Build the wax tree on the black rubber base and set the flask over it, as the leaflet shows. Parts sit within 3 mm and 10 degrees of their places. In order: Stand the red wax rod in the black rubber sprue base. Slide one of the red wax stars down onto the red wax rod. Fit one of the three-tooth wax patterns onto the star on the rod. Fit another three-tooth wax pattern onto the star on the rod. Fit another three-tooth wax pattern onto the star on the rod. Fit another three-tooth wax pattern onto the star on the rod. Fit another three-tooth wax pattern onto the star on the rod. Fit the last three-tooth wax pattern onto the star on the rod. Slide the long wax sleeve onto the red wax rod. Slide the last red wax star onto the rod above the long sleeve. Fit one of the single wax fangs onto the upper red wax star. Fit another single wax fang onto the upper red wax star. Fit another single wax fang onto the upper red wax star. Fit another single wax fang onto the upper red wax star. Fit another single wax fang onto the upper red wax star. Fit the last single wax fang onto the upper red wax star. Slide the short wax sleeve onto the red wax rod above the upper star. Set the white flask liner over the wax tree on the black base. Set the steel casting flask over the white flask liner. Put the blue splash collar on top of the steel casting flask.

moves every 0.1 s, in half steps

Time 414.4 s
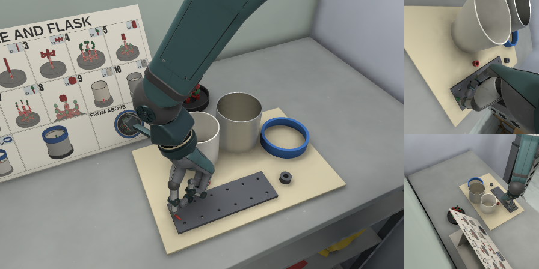C547 R490639332479583449575547547002t520524625i520541616m506540564e529509321

R502498501503494513500
R502498501502496510500
R502500501502498507500
R502500501502498507500
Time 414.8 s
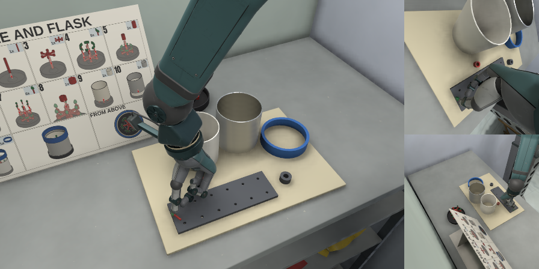C547 R490638332475583450570551550002t520524625i520541616m506540564e530506321

hold
hold
hold
R500480500t500502499
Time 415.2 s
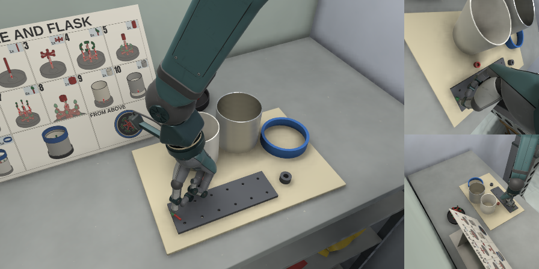C547 R490638332474583450569552550002t520524625i520541616m506540564e531505321

R500458500500498500500
R500450500
R503458500500500500500
R500476500
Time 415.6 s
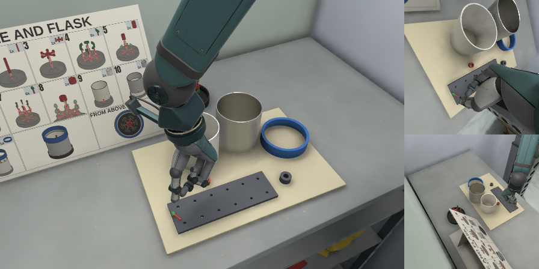C547 R490629332474583450569552551000t520526624i520541616m506540564e533499320

hold
hold
hold
Rt500498500i500503502
Rt499491502i501518509m500500502
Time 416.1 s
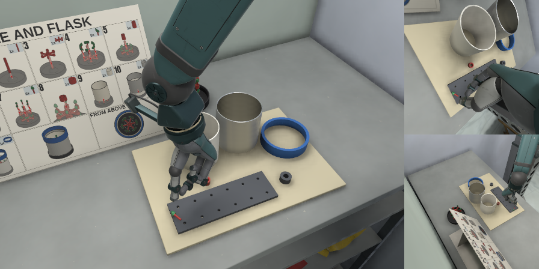C547 R490629332474583450569552551001t520525625i520543617m506540564e534498320

Rt497478502i500539512m500501505
Rt496470500i497553507m501503509
Rt497474498i497546500m501502507
Rt498481496i495528495m500502505
